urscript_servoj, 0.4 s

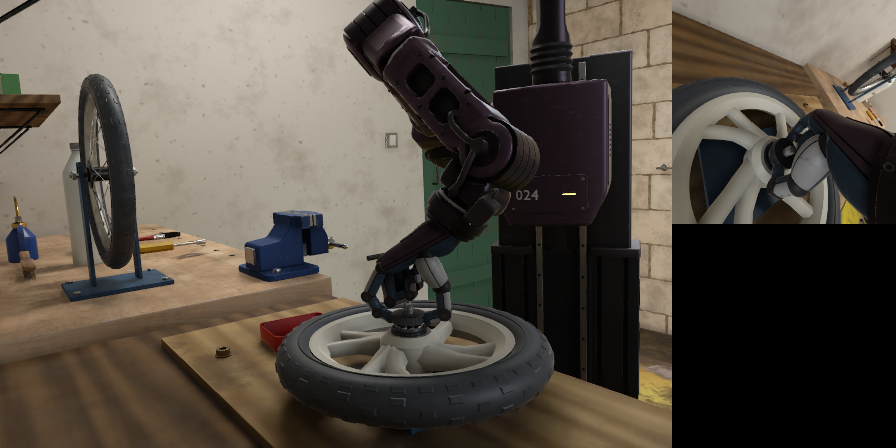R joints 119 5 -139 92 106 -81 153, 501 -94 91, 0 0 -100, 12 -99 0, 18, tips 13 18 91, 14 60 91, 5 38 53, -8 36 47, -18 35 43. Torso joints 637. Base. Camera 1036 119 278, -87 -48 -12, -48 88 -6
servoj([2.0706, 0.0794, -2.4298, 1.6056, 1.8423, -1.4100, 2.6690])
rq_move(197)
set_thumb([0.013, 0.018, 0.091])
set_index([0.014, 0.060, 0.091])
set_middle([0.005, 0.038, 0.053])
set_ring([-0.008, 0.036, 0.047])
set_little([-0.018, 0.035, 0.043])
set_torso([0.637])
set_base([0.000, 0.000, 0.0000])

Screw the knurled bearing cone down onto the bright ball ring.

servoj([2.1112, 0.1261, -2.4327, 1.7532, 1.6604, -1.3060, 2.5541])
rq_move(176)
set_thumb([0.012, 0.012, 0.091])
set_index([0.013, 0.064, 0.092])
set_little([-0.018, 0.034, 0.043])
set_base([0.000, 0.000, -0.0001])
